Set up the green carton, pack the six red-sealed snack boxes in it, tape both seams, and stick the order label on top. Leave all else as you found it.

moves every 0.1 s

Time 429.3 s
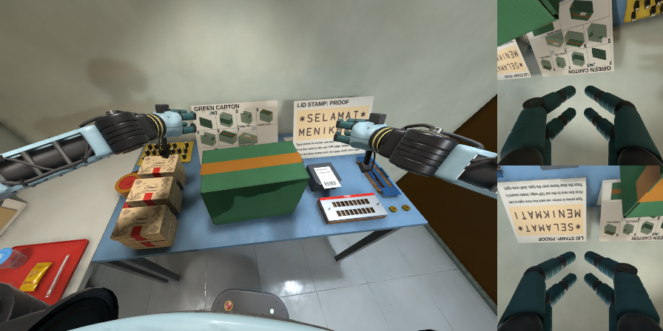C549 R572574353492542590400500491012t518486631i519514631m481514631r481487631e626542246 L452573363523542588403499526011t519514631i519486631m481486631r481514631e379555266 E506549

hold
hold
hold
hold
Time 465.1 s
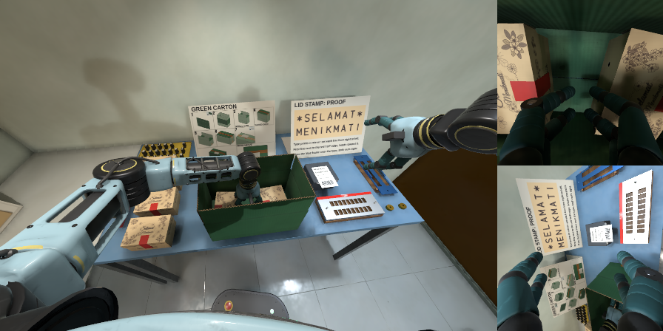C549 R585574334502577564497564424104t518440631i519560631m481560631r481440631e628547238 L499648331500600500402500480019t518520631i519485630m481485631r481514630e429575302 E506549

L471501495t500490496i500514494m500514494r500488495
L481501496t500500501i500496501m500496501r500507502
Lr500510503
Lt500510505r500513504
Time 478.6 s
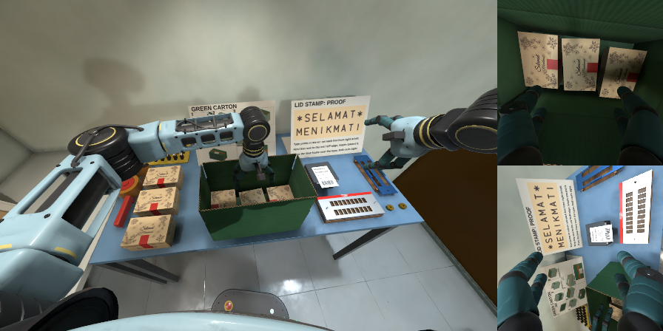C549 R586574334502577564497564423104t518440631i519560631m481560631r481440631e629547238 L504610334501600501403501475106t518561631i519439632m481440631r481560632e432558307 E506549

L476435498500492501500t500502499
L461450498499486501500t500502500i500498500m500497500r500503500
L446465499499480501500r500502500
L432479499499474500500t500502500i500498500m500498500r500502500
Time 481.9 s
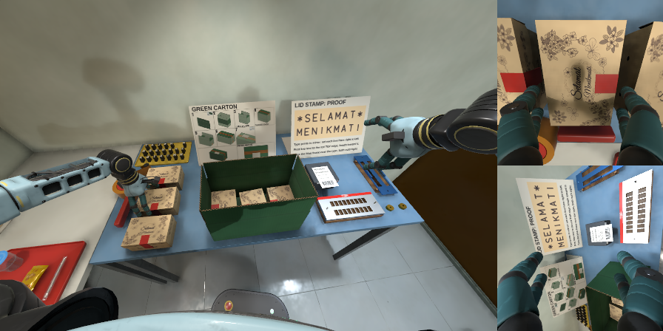C549 R586574335502577564497564423104t518440631i519560631m481560631r481440631e629547238 L399649333501600500515500401112t518565631i519435631m481435631r481565631e381560266 E506549

L500516499t500488500i500512500m500512500r500489500
L501509499t500488500m500512500r500489500
L500503499t500494500i500510500m500510500r500490500
Lt500494502i500508503m500508503r500492503
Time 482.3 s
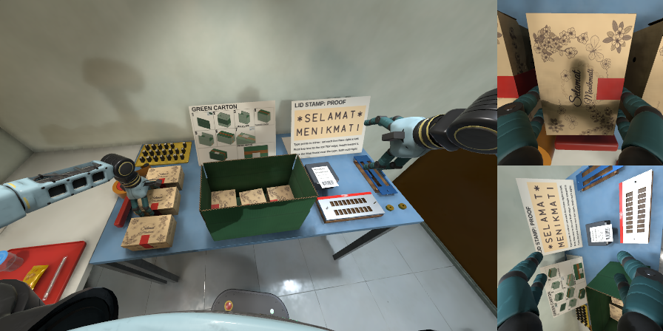C549 R586574335502577564497564424104t518440631i519560631m481560631r481440631e629547239 L399652334501600500515500401097t518556631i519443631m481443631r481557631e381562267 E506549

Lt500486503i500521504m500521504r500480504
Lt500478502i500532502m500533502r500469503
Lr500468502
Li500531501
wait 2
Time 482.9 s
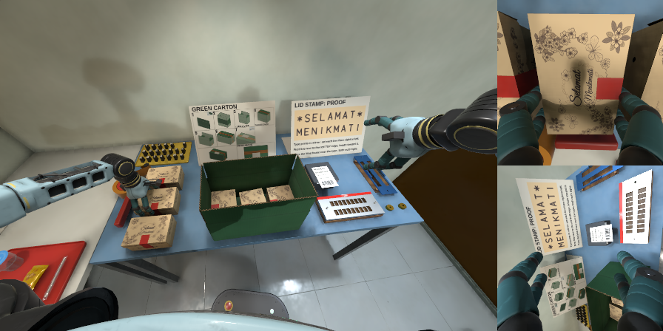C549 R586574335502577564497564424104t518440631i519560631m481560631r481440631e629547239 L399652334500600500515500401093t518554632i519445632m481445632r481555633e381562268 E506549

L500487499
L501470499500501500500
L504446500500502500500
L508428499500503500500
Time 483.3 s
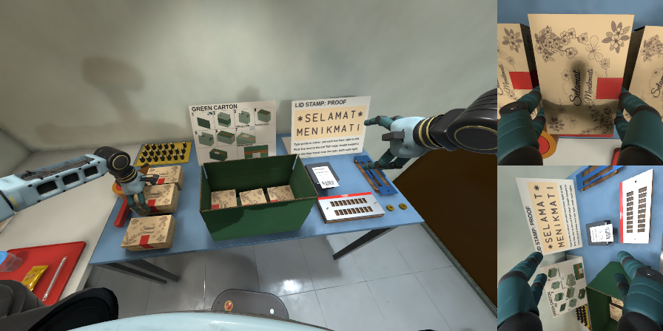C549 R586574334502577564498564423104t518440631i519560631m481560631r481440631e630547238 L400641333500600500513500401093t518554632i519445632m481445632r481555633e381559265 E506549

L512418498500504500500
L515414498500505500500
L522417498500509499500
L529421499500514499500
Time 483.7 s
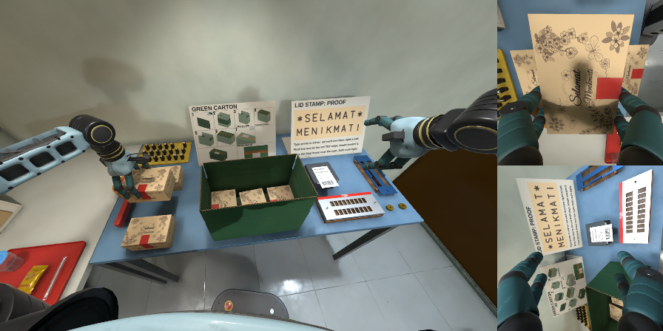C549 R586574335502577564497564423104t518440631i519560631m481560631r481440631e629547238 L405615334500600501506501400092t518554632i519445632m481445632r481555633e378554261 E506549

L541428499500520500500
Re499500501 L551433499499526500500e510489526
L561440499499531500500
L568445499499534500500
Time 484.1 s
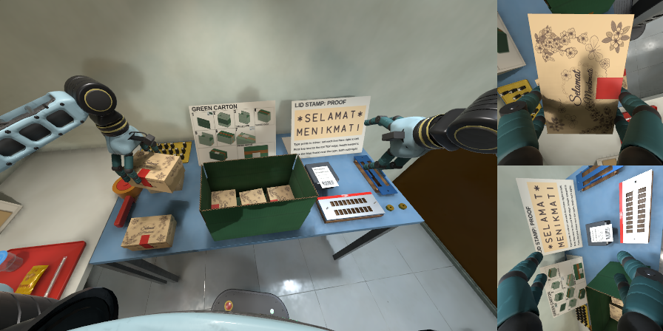C549 R586574335502577564497564423104t518440631i519560631m481560631r481440631e629547238 L422593334500600501477501403092t518554632i519445632m481445632r481555633e381551267 E506549

L574454499500535500500
L577462498500535500500
L581473498500533500500e538489548
L584482498500532499500e543490547
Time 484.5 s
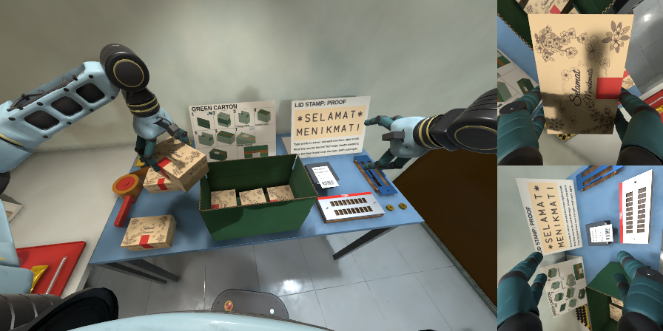C549 R586574334502577564497564423104t518440631i519560631m481560631r481440631e629547238 L447582334500600500442500419092t518554632i519445632m481445632r481555633e390548282 E506549

L586490498500531499500e550490546
L588495498500530499500e555492543
L588497498500530499500
L589498498500529499500
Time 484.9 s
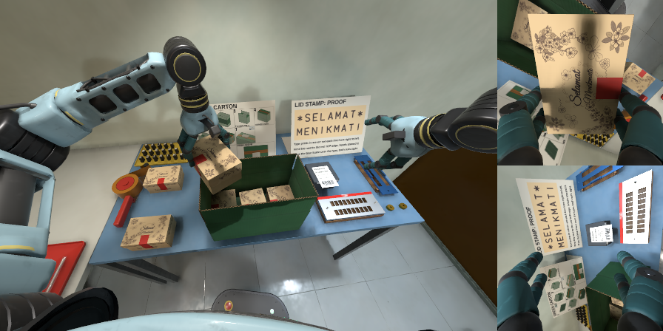C549 R586573334502577564497564423104t518440631i519560631m481560631r481440631e629547238 L475580334500600500418500443092t518554632i519445632m481445632r481555633e407544297 E506549

L589498498501529499500
L588499499501528499500
L585499500501525499500e577495516
L581501501500520499500e576494508
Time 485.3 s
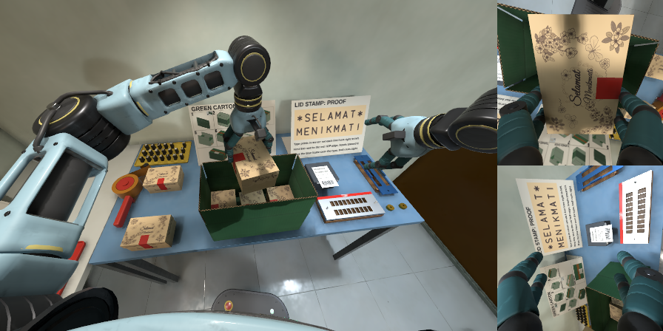C549 R586574334502577564497564423104t518440631i519560631m481560631r481440631e629547238 L503580335499600500404499471092t518554632i519445632m481445632r481555633e431543306 E506549

L573503503501513499500e571494501
L564507505501507499500e563498495
L547516505e549505495
L531527503e531512496
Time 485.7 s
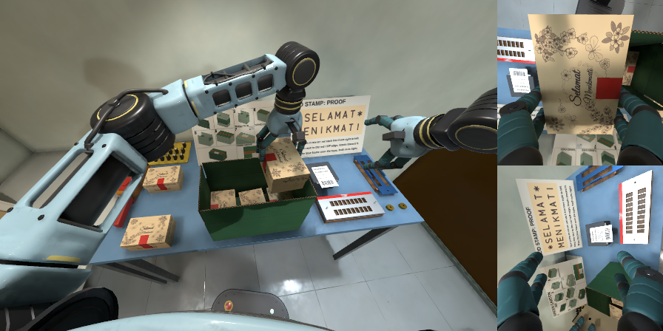C549 R585574334502577564497564423104t518440631i519560631m481560631r481440631e628547238 L523584337499600500402499479092t518554632i519445632m481445632r481555633e453542307 E506549

L515542501i500531501r500471501e512519499
L505552501e502525501
L500562500e498529502
L499567500e498534500
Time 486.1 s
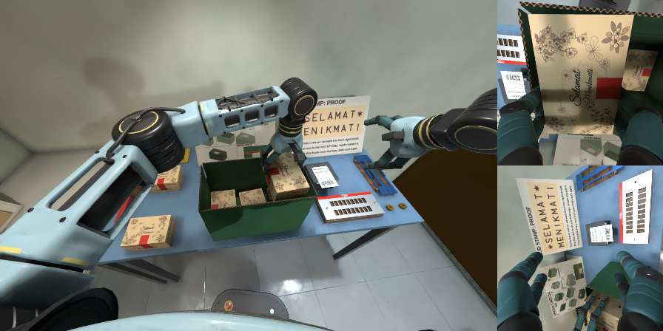C549 R585574334502577564497564423104t518440631i519560631m481560631r481440631e629547238 L527601338500600500402500479092t518554632i519445632m481445632r481555633e457549307 E506549

L499568499500500499500e500533499
L499565499e503530498
L498556499
L498547499
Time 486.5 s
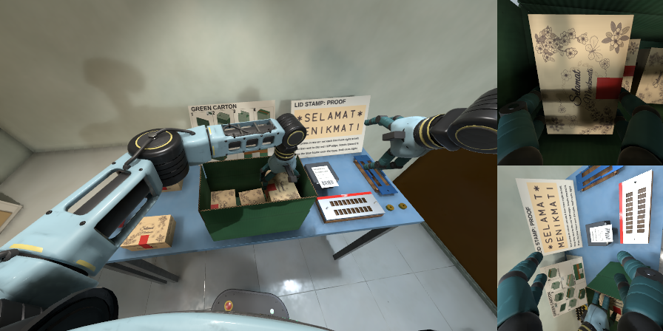C549 R585574334502577564497564423104t518440631i519560631m481560631r481440631e628547238 L527622338500600500402500479092t518554632i519445632m481445632r481555633e457559306 E506549

L498536499
L498529499t500485502i500523502m500523502r500479502
L498517499t500495501i500508501m500508501r500493501
L499508498t500501500i500499500m500499500r500501500
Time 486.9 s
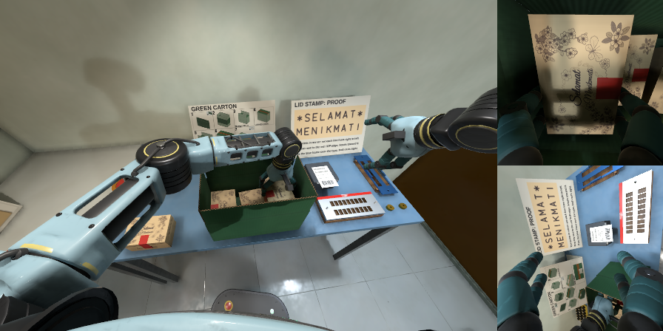C549 R585574334502577564497564423104t518440631i519560631m481560631r481440631e628547238 L527631338500600500402500479094t518555632i519444632m481444632r481556632e458564305 E506549

Lt500503500i500497500m500497500r500503500
Lt500504501i500496501m500496501r500504501
Lt500503501
Lt500502500
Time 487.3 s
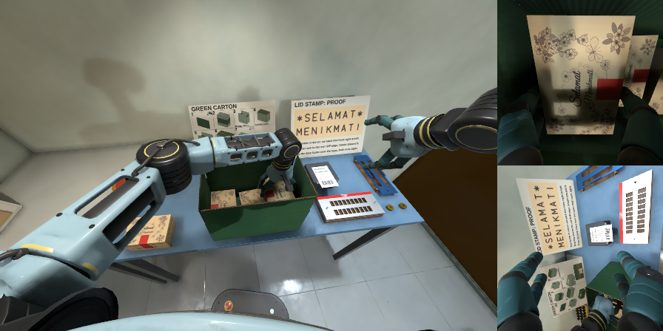C549 R585574334502577564497564424104t518440631i519560631m481560631r481440631e629547238 L527632338500600500402501479104t518560632i519439632m481439632r481561633e458565305 E506549

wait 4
L498500500
L497500500m500501500
Lr500498501
hold
Lm500501500
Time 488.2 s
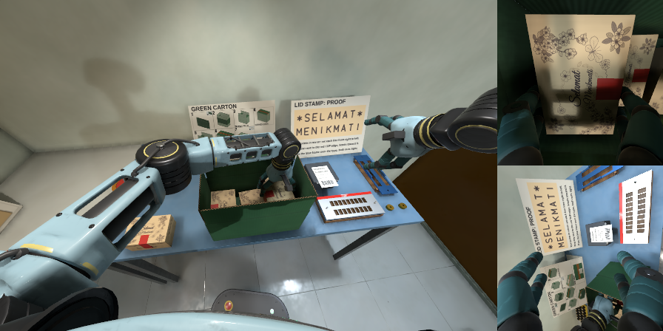C549 R585574334502577564497564423104t518440631i519560631m481560631r481440631e628547238 L526632338500600500402500479105t518560632i519439632m481439632r481560633e457565305 E506549

Li500502500r500498500
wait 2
L498484499m500502500
L496468499
L490448498
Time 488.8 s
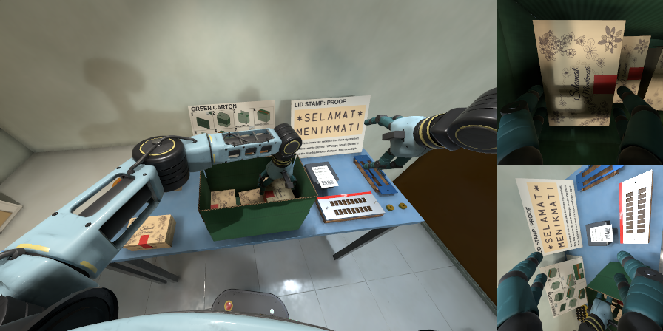C549 R585574334502577564497564423104t518440631i519560631m481560631r481440631e628547238 L526626338501600500402501479104t518560632i519440632m481441632r481559633e456563306 E506549

L484436496t500501500m500499500e481471507
L478430494500499500500t500502500i500499500r500501499e474467506
L472429493500497500500i500498499m500497499r500503498e471467505
L463438491499493500500t500502500e463472502
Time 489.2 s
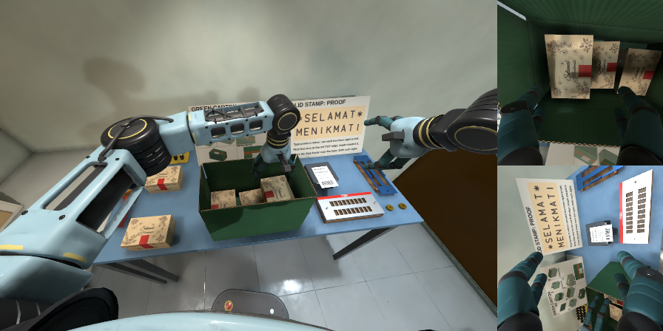C549 R585574334502577564497564424104t518440631i519560631m481560631r481440631e629547238 L519604337501600501403501477106t518562632i519439632m481439632r481560632e448554308 E506549

L453450488499489501500i500497499m500497499r500503499
L441467484499483501500r500502499
L431479480499478501500t500501500i500498500m500498500r500502500
L424491478499474500500r500502500
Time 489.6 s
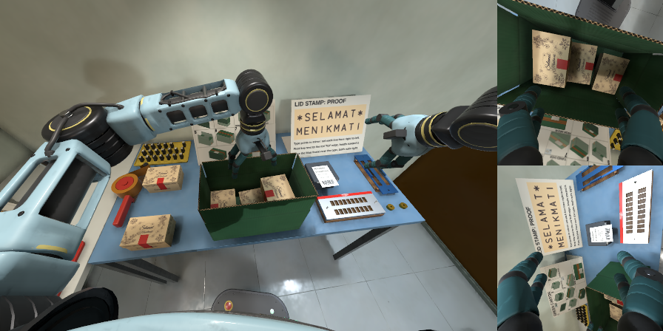C549 R585573334502577564497564423104t518440631i519560631m481560631r481440631e628546238 L500592331501600502409502459110t518563631i519437631m481436631r481563631e430547307 E506549

L420496476498472500500t500502500i500498500m500498500r500502500
L418500475498471500500m500499500e426501468
L418500475498470501500m500499500r500501500
L418501475498470501500
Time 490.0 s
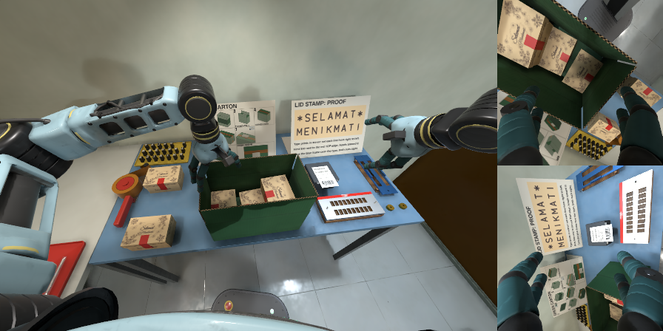C549 R586574334502577564497564424104t518440631i519560631m481560631r481440631e629547238 L475593324501600502427502432112t518565631i519435631m481435631r481565631e406549297 E506549

L418502475498470501500t500501500i500499500m500499500r500501500
L420506476498470501500
L422511476498471501500
L425519477499472501500
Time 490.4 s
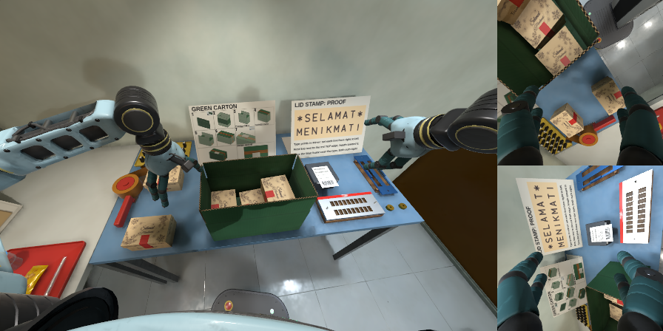C549 R586574335502577564497564424104t518440631i519560631m481560631r481440631e629547238 L449595316501600501453502412112t518566631i519434631m481434631r481566631e386550278 E506549

L428527478499474501500
L431537479499475501500
L434544480499476500500
L436549480499476501500
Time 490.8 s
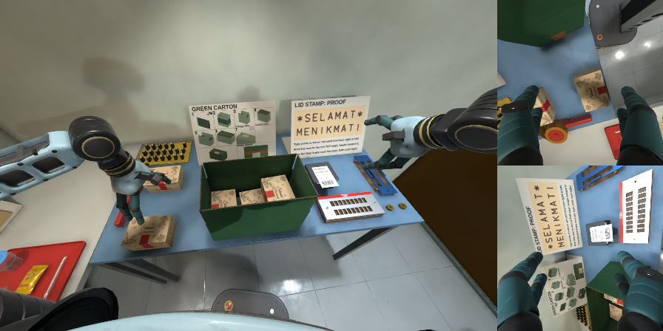C549 R586574335502577564497564424104t518440631i519560631m481560631r481440631e629547239 L427607310501600501480501402112t518566631i519434631m481434631r481566631e376551254 E506549

L436551480500476501500
L437552480500477501500e496497453
L440549481500478501500
L457535486500484501500
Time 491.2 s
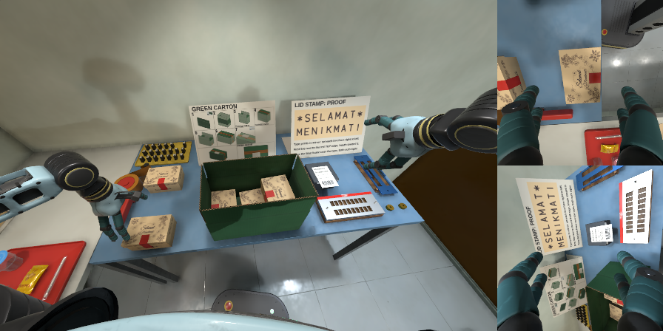C549 R586574335502577564497564423104t518440631i519560631m481560631r481440631e629547239 L406624304501600500506500400112t518566631i519434631m481434631r481566631e375550237 E506549

hold
L492506497
hold
hold
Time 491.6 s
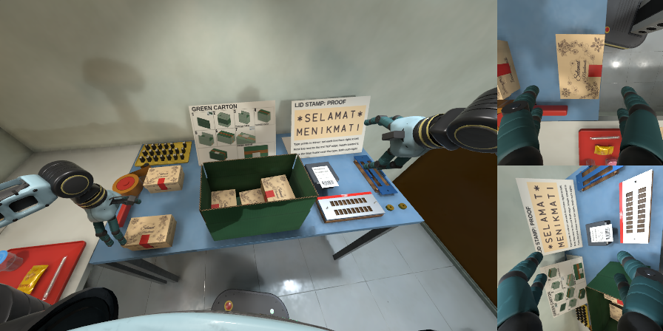C549 R586574335502577564497564423104t518440631i519560631m481560631r481440631e629547239 L403627303500600500511500401112t518566631i519434631m481434631r481566631e375550234 E506549

hold
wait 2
L502499499
hold
hold
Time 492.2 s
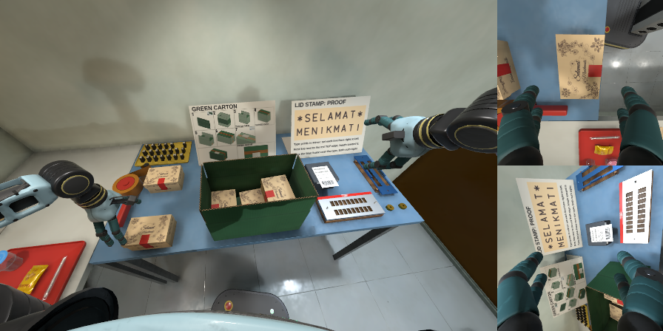C549 R586574335502577564497564423104t518440631i519560631m481560631r481440631e629547239 L403627303500600500511500401112t518566631i519434631m481434631r481566631e375550235 E506549

hold
hold
L500517499
L501533500
L501545500
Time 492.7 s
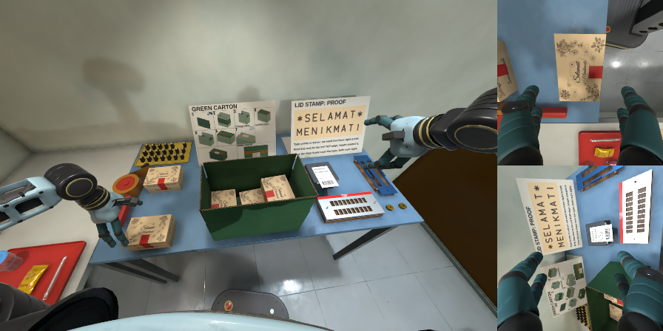C549 R586574335502577564497564424104t518440631i519560631m481560631r481440631e629547239 L403631303500600500511500401112t518566631i519434631m481434631r481566631e375550236 E506549

L501545500
L500539499
L500533499
L500528498
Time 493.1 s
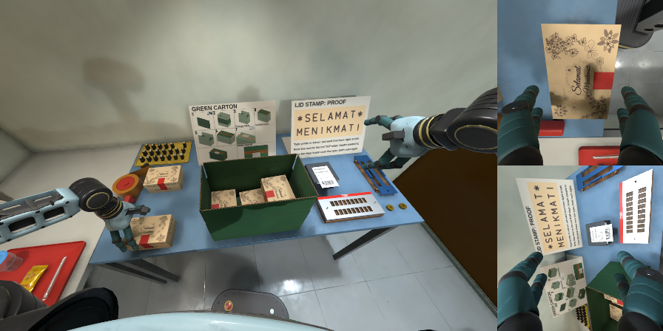C549 R586574335502577564497564423104t518440631i519560631m481560631r481440631e629547239 L403645303500600500511500401112t518566631i519434631m481434631r481566631e375552242 E506549

L501524498
L501516499
L500508499
hold
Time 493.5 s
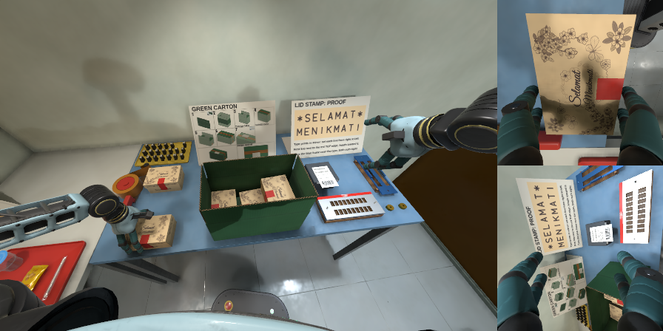C549 R586574335502577564497564423104t518440631i519560631m481560631r481440631e629547239 L403652303500600500511500401112t518566631i519434631m481434631r481566631e375553246 E506549

Lt500495500i500505500m500505500r500495500
hold
Lm500505500r500495500
Lt500496500i500504500m500504500r500496500
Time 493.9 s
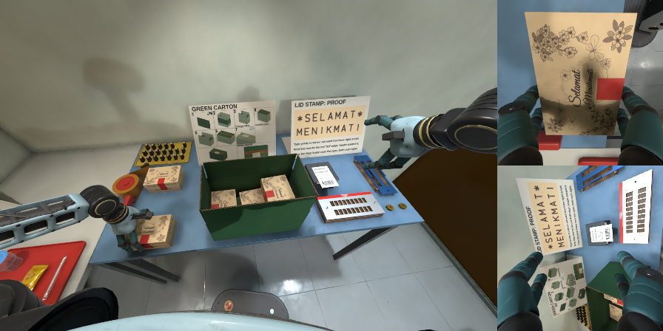C549 R586574335502577564497564423104t518440631i519560631m481560631r481440631e629547239 L403652303500600500511500401105t518561632i519439631m481439631r481560631e375553246 E506549

Lt500499500i500503501m500504501r500497501
Lt500492502i500514503m500514503r500487503
Lt500485503i500526504m500526504r500474504
L500500499t500480503i500531503m500531503r500469503
Li500530502m500530502r500469502
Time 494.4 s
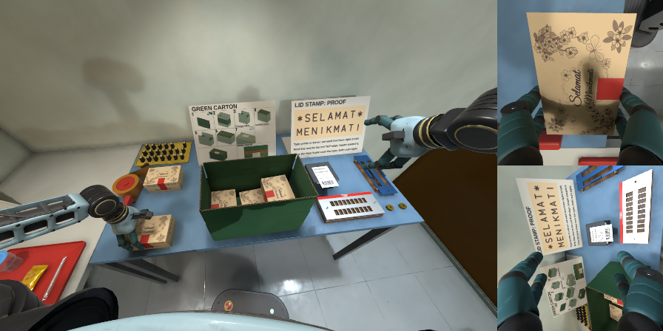C549 R586574335502577564497564424104t518440631i519560631m481560631r481440631e629547239 L403651303500600500511500401095t518555633i519444633m481444633r481556633e375553246 E506549

Lt500483502i500530502m500530502r500469501
Lt500483502m500530502
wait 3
L501487499
L502470500500501499500
L504447501500502499500
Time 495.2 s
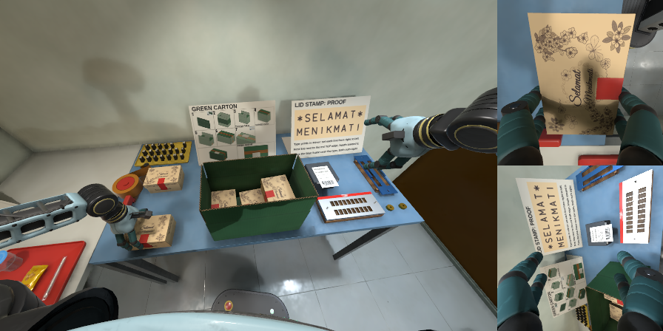C549 R586574335502577564497564423104t518440631i519560631m481560631r481440631e629547239 L403648303500600500511500401094t518555633i519444633m481444633r481555633e375553244 E506549

L507431501500503500500
L510420502500504500500e499494477
L513417503500506500500
L519419506500510500500
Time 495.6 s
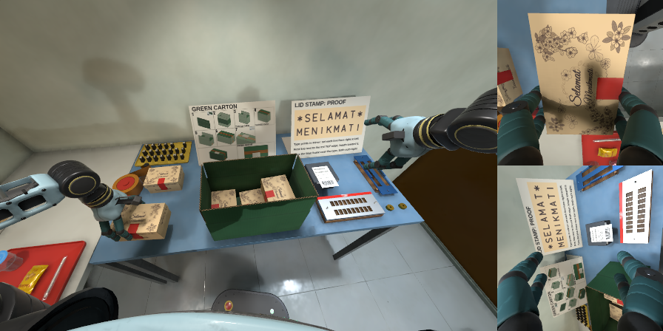C549 R586574335502577564497564424104t518440631i519560631m481560631r481440631e629547239 L406625304500600501507501400094t518555633i519445633m481445633r481555633e375550236 E506549

L525424508500516500500
L535431512500524500500
L543438515499530500500
L552444518499537500500
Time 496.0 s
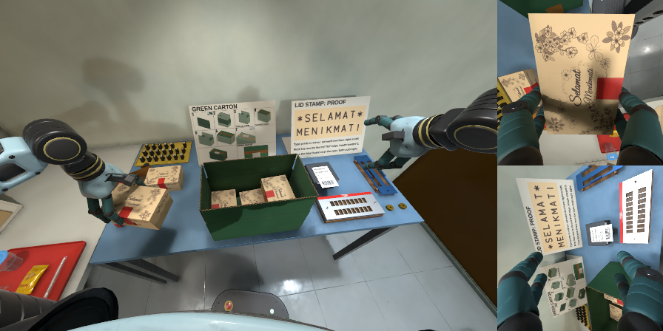C549 R586574335502577564497564423104t518440631i519560631m481560631r481440631e629547239 L416601308500600501484501401094t518555633i519445633m481445633r481555633e375550243 E506549

L558449520500541500500
L563454522500544499500
L566460523500544499500e527493573
L570469524500544499500e535491573
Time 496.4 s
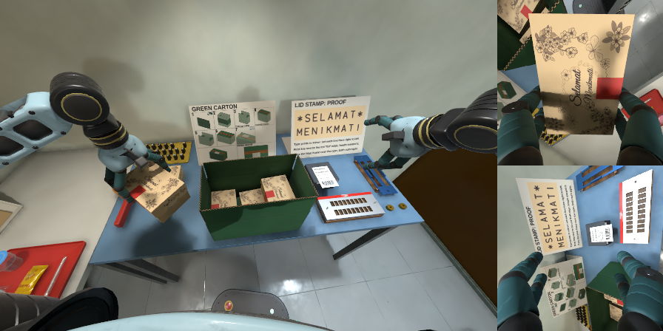C549 R586574335502577564497564423104t518440631i519560631m481560631r481440631e629547239 L435586315500600500440500420094t518555633i519445633m481445633r481555633e380549265 E506549

L573478525501543500500e543489570
L577487526501542500500
L579493526501540499500
L578498523501533499500
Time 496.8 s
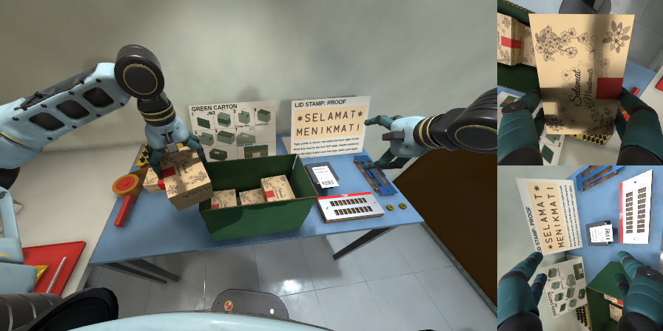C549 R586574334502577564497564423104t518440631i519560631m481560631r481440631e629547238 L459580324500600500410500457094t518555633i519445633m481445633r481555633e395546288 E506549

L574501519501525499500
L566505514501515499500
L556510510e546499524
L537520505e529504514
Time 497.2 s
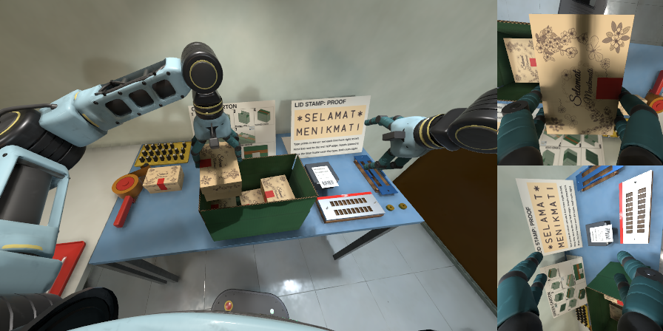C549 R586574334502577564497564423104t518440631i519560631m481560631r481440631e629547238 L482582330499600500402499479094t518555633i519445633m481445633r481555633e414545301 E506549

L518531502e512510506
L500544500e495518499
L489554498
L483562497
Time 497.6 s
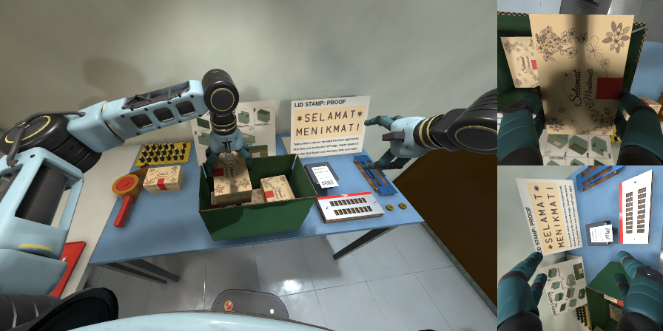C549 R586574334502577564497564423104t518440631i519560631m481560631r481440631e629547238 L486595331500600501402500479094t518555633i519445633m481445633r481555633e415550302 E506549

L483565496
L486565497
L490562497
L494554498
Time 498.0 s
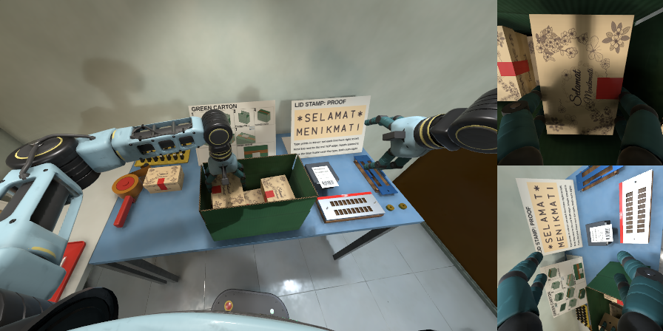C549 R586574334502577564497564423104t518440631i519560631m481560631r481440631e629547238 L482616331500600501402501479094t518555633i519445633m481445633r481555633e411559300 E506549

L497545498
L498535499e503512499
L499527499t500487502i500521502m500522502r500478502e503508500
L499517499t500496501i500507501m500507501r500493501
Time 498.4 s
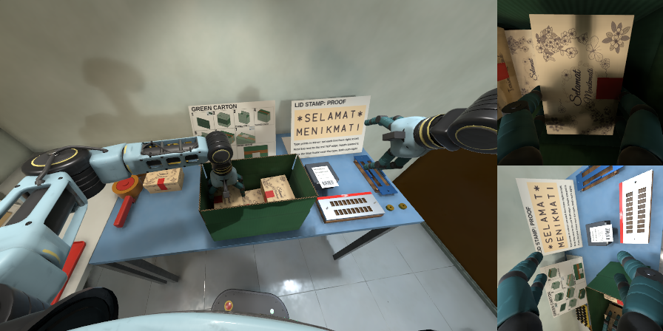C549 R586574334502577564497564423104t518440631i519560631m481560631r481440631e629547238 L481630330500600501402500479094t518555633i519445633m481445633r481555633e412565299 E506549

Lt500501500i500499500m500499500r500501500
Lt500502500i500498500m500498500r500502500
hold
hold
Li500501501m500501501r500499501
